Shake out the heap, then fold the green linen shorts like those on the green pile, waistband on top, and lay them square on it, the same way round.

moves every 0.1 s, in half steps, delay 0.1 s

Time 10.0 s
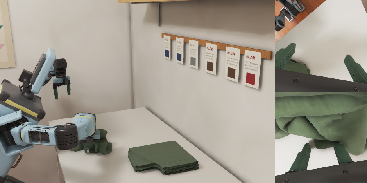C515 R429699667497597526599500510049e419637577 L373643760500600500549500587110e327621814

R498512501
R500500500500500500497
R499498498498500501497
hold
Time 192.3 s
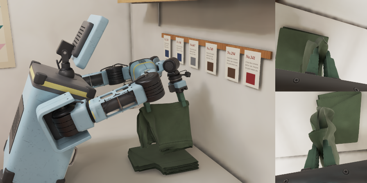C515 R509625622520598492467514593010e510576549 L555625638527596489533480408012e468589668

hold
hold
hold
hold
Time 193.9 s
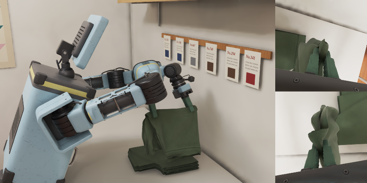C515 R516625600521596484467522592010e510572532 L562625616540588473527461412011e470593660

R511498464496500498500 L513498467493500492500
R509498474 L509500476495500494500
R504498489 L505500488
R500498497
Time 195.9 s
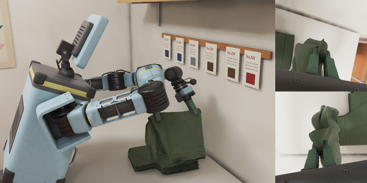C515 R519627592522596481468525591010e512579526 L565627609544584468525454415011e471595656

R492532521e497484521 L492532521
R491534524e501496526 L491538524
R490534525e504508526 L493538525
R489536523e505516527 L491536526
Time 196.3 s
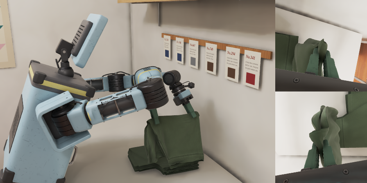C515 R518633597522595480468526591010e512577530 L563633613545583467523454414011e470599664

R490530525500500500500e504512529 L491528526499500498500e495512539
R488530526 L488530526e492516536
R490530528 L490530528497500500500e492518534
R488532529499500498500 L490534528e491522532
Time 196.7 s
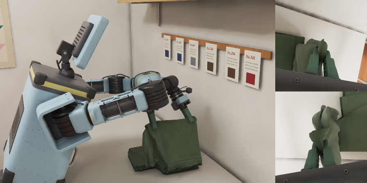C515 R515640602522596480468526591010e513580537 L561640618545583467523453415011e469604672

R488530529 L491532529497502500500
R488526529500500497500 L490528531496502498500
R488528529 L490530531
R490528531 L490528531496500501500
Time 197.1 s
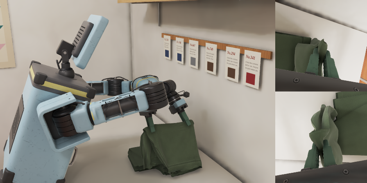C515 R513647609523595479468527591010e513583544 L559647625544582464523451416011e466609680

R490528531500500497500 L490528531496502501500
R487528530 L490528531494502500500
R487528530 L488528532494500500500
R488528532499500498500 L488528532494500500500
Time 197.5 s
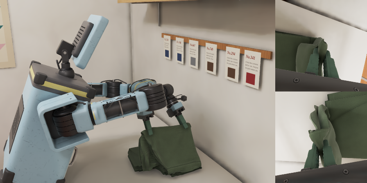C515 R510654615524595479469528591010e512587552 L557653631544581461522449417011e463614686

R488526532 L488528532496502501500
R488526532500498497500 L490528531496502501500
R488528532500498497500 L488528532494502500500
R488526532500500497500 L488528532494502500500
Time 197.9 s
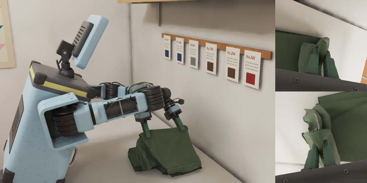C515 R508660622525594479469529591010e511591560 L554660639543580458522446419011e459619691

R488526532 L489528533496500501500
R488528532500500497500 L489526533496500501500
R488528532 L488528532494502500500
R488526532 L488528532e485512519
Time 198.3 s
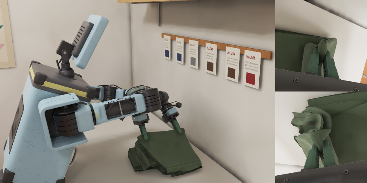C515 R505666629527594479469529591010e508595568 L551666646542579454522443421011e455623696

R488526532499500498500 L490528531497500500500
R488526532 L490526531497500500500
R487528530 L488528532496500501500
R488526532500498497500 L488528535497502500500
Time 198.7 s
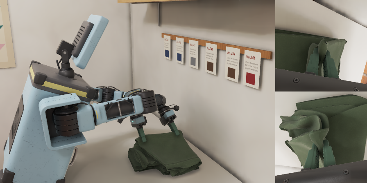C515 R503672636527594478470530590010e504599576 L549672652542577452521440422011e451627700

R487526533e480528531 L489526533497502500500
R487526533 L488526532497500500500
R487526533502500499500 L488526532497500500500
R487526533 L488528535497500500500
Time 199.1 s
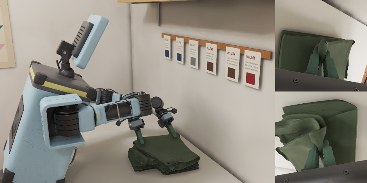C515 R500678643529593478469531590010e500605583 L546678659541576449520438424011e448630702

R487526533 L488526532496500501500
R490520528499500498500 L491520526497502500500
R493516519e482520516 L493516519499502498500
R495508510e493516504 L496508511
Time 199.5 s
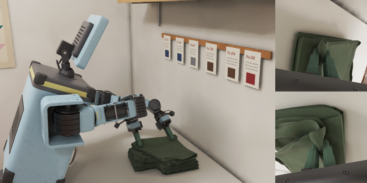C515 R497684650529593477470531590010e494609589 L544683666541575447520436425011e445634703

hold
hold
L500502500
R498500501502500499518 L500502500501500502518
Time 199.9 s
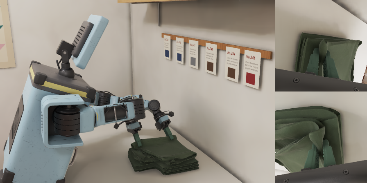C515 R497685651530593478470531590010e493611590 L543684667541574447519436426011e444634704

R498498501 L500498503
R500496503501500502500 L500494503
R498492507505500503500 L495494510
R496488514511498504503 L493490517
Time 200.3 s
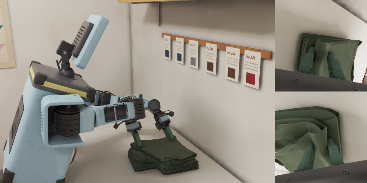C515 R497684652530593478470531590028e493611590 L543684668540575447520437425029e444634704

R492476521515498505500 L488478526
R487466522518498505506 L484468533500500500508
R486458515518498505500 L481460533e480476531
R490452504514498507503 L480456528504498502511
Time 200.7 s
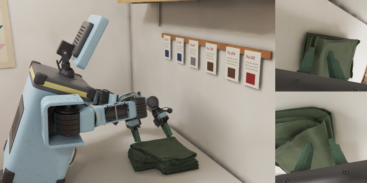C515 R495679655527596489468520592037e495609588 L541680673540575447520437425030e442632708

R489446496512498508500 L477452523510498505500
R486444493509498508505 L476452518512498508505
R486448491507500508500 L478454514515498508500
R485452489504502507506 L480456507515498508505
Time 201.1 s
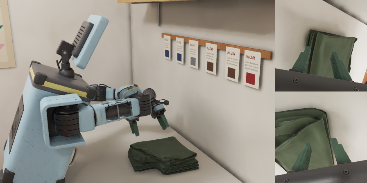C515 R492668655521598498465509593045e500603582 L536669679539579453523442422046e438625714

R485456483504502507500 L483458502514498507500
R487460479502500506506 L486460499512496508507
R485464474501502507500 L486462496511494509500
R485464468501502507508 L488462495509494508508
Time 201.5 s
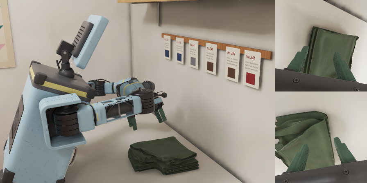C515 R489658652517599501466504594057e503598577 L532660680535586462528452417058e437618717

R487464461502502509500 L488464495509494508500e505466503
R487468455501504510508 L486464493511492509508
R488470450499506508500 L488464489511492509500
R488472447498506510510 L488468486508492509509
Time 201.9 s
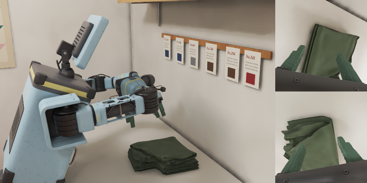C515 R486650643510599502468501595073e507595570 L529652679531590471535461415074e438611717

R488476441499504511500 L490470485508490509500
R487480440498504510504 L491470484508488509505
R488484447497504508500 L491476484505490509500
R491490460498504507500 L494484487504494507500
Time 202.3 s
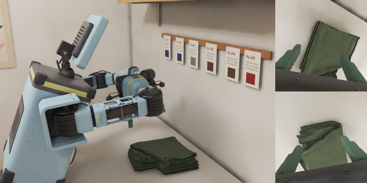C515 R483645631503600502471499596088e512594559 L526645675527594479544469416088e441606716

R496496480
L500498500501498502500
R500500500
L500500500
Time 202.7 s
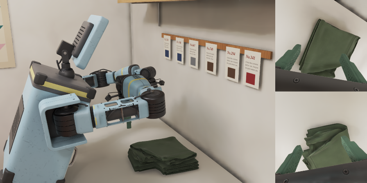C515 R482643625500600501473499596088e513594554 L526643674525595482548472417088e442604715

hold
hold
hold
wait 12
R505500490503494500500
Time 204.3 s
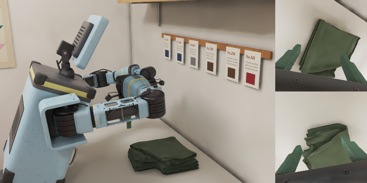C515 R482643625500600501473499596088e513594554 L526643674525595482548472417088e443604714

R507502478504488499500
R511506467507480499500
R514508458510474499500
R514510456509472498500
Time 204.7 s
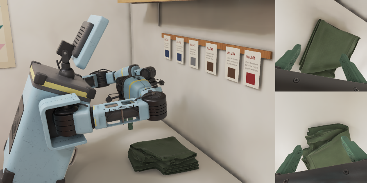C515 R483644621501600504465496593088e514595548 L526643674525595482548472417088e443604714

R516512457510474496500
R515514460510474496500
R515516460510474496500
R514518461509472495500
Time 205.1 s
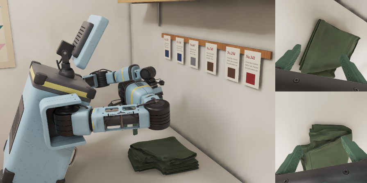C515 R487646612501599512446490584088e516599534 L526643674525595482548472417088e443604714

R514520461509472495500
R515522463509474495500e490512437
R515522466509476495500
R515522466510474494500
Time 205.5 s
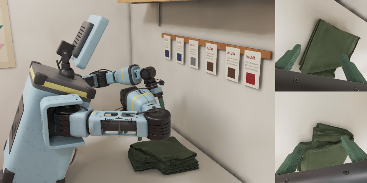C515 R490651603502598520429487570088e515603520 L526643674525595482548472417088e442604714

R515526466510474494500
R515528468509474492500
R516530470509476492497
R517534471511476491500
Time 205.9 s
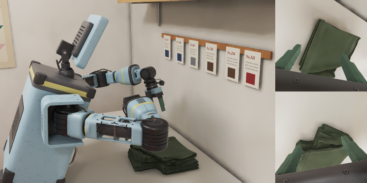C515 R493656596502596528416487553088e511607506 L526643674525595482548472417088e442604714

R519538473511476491497
R520540474512476489500
R521544476512476489497
R520546477512476489500
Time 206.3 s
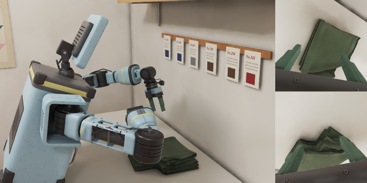C515 R498664590503593536407489536082e505612493 L526643674525595482548472417088e442604714

R521546479511476488500
R517538483509480489500
R512528489508486493500
R506514495
